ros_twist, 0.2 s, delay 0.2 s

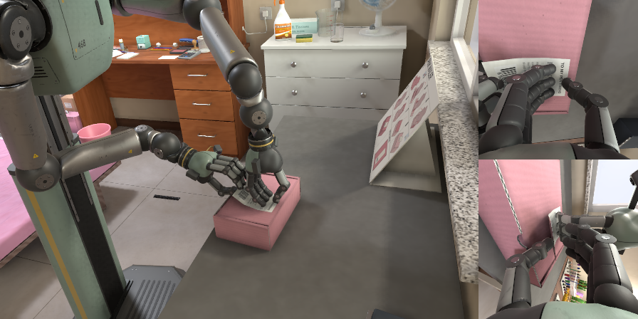R 479 -85 865, 88 -29 -37, 35 -11 93, 13, tips 0 -16 143, 23 20 146, 0 15 144, -23 19 146. L 562 -111 849, 8 -2 -100, 95 -31 9, 9, tips 0 15 145, 23 -13 146, 0 -13 146, -23 -12 146. Base. Camera 660 -934 1439, -17 85 -49, 98 14 -10

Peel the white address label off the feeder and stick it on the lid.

right_twist: {linear: {x: 0.000, y: 0.000, z: 0.000}, angular: {x: 0.00, y: 0.00, z: 0.00}}
right_gripper: {position: 0.033}
right_thumb: {thumb_x: 0.000, thumb_y: -0.008, thumb_z: 0.001}
right_index: {index_x: 0.000, index_y: 0.000, index_z: 0.000}
right_middle: {middle_x: 0.000, middle_y: 0.000, middle_z: 0.000}
right_ring: {ring_x: 0.000, ring_y: 0.000, ring_z: 0.000}
left_twist: {linear: {x: 0.000, y: 0.000, z: 0.000}, angular: {x: 0.00, y: 0.00, z: 0.00}}
left_gripper: {position: 0.014}
left_thumb: {thumb_x: 0.000, thumb_y: 0.000, thumb_z: 0.000}
left_index: {index_x: 0.000, index_y: 0.000, index_z: 0.000}
left_middle: {middle_x: 0.000, middle_y: 0.000, middle_z: 0.000}
left_ring: {ring_x: 0.000, ring_y: -0.002, ring_z: 0.006}
cmd_vel: {linear: {x: 0.000, y: 0.000}, angular: {z: 0.00}}
